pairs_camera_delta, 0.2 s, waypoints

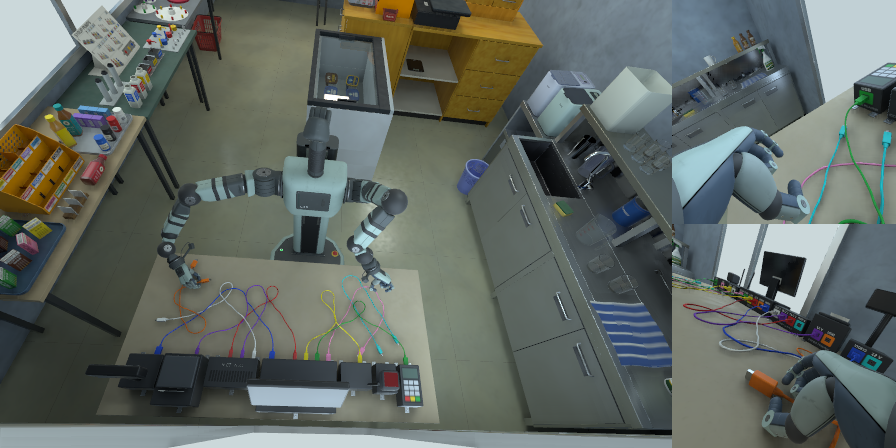R -600 261 1349, 44 55 70, 32 64 -70, 11, tips 15 23 90, 15 57 92, 5 37 63, -8 34 56. L 187 287 1288, -12 85 52, -99 -8 -9, 22, tips 14 -16 90, 14 -63 91, 6 -36 62, -8 -34 56. Base. Camera 1336, 12 -55 -83

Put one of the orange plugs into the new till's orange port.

R: position x=-1 y=+0 z=+2 rotation rx=+0.0 ry=+0.0 rz=+0.1 grip=-6 thumb thumb_x=+0 thumb_y=+5 thumb_z=+0 index index_x=+0 index_y=-5 index_z=+0 middle middle_x=+0 middle_y=+0 middle_z=+0 ring ring_x=+0 ring_y=+0 ring_z=+0 | L: position x=+0 y=+0 z=+0 grip=+1 thumb thumb_x=+0 thumb_y=+0 thumb_z=+0 index index_x=+0 index_y=+0 index_z=+0 middle middle_x=+0 middle_y=+0 middle_z=+0 ring ring_x=+0 ring_y=+0 ring_z=+0 | base forward=+0 left=+0 turn_left=+0.0
